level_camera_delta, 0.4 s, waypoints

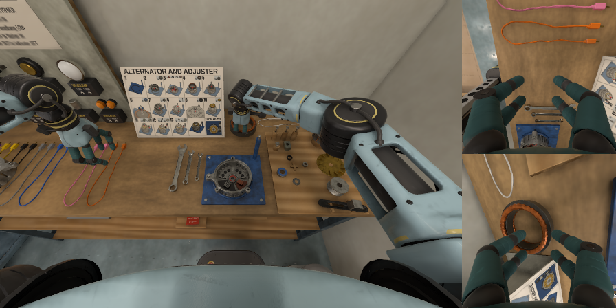R 50 507 520, 7 93 35, -18 36 -92, 38, tips 19 -27 131, 19 27 131, -19 27 131, -19 -27 131. L -414 421 299, 0 100 0, -1 0 100, 44, tips 19 30 131, 19 -30 131, -19 -30 131, -19 30 131. Base. Head 0 54. Camera 579, 0 82 58, 100 0 0

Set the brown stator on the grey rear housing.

R501549501500500501500i500501500m500500500 L500500500i500500500m500500500r500500500 B500500500 E500500
